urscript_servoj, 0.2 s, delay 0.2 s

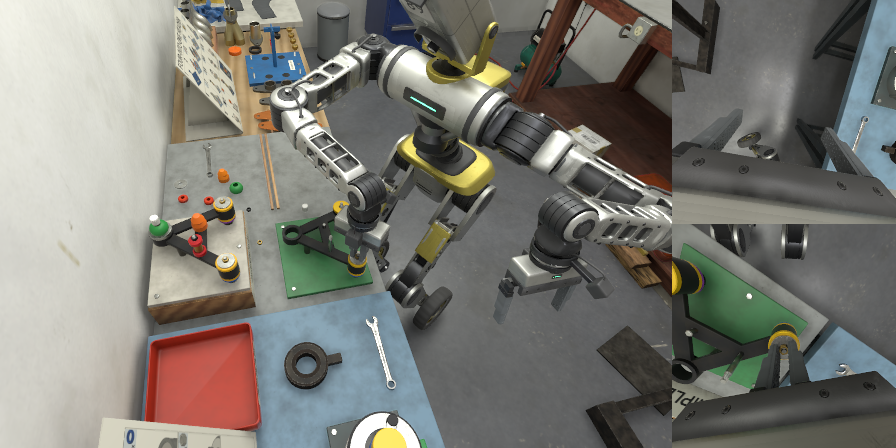R joints 87 -1 -93 84 -92 87 -110, 388 90 97, 0 0 -100, -26 96 0, 13. L joints 133 98 -113 129 -98 109 -92, 303 434 208, 13 22 -97, 87 -50 0, 110. Torso joints 324. Base. Camera 793 411 836, -45 -44 -78, -73 68 3
servoj([1.5253, -0.0214, -1.6241, 1.4724, -1.6107, 1.5103, -1.9124]) # right
rq_move(225) # right
servoj([2.3194, 1.7153, -1.9747, 2.2469, -1.7055, 1.8987, -1.6074]) # left
rq_move(0) # left
set_torso([0.324])
set_base([0.000, 0.000, 0.0000])

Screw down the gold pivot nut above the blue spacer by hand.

servoj([1.5191, -0.0240, -1.6097, 1.4673, -1.6151, 1.5272, -1.0912]) # right
rq_move(254) # right
servoj([2.3232, 1.7122, -1.9704, 2.2446, -1.7000, 1.9045, -1.6075]) # left
set_torso([0.322])
set_base([0.000, 0.000, -0.0001])
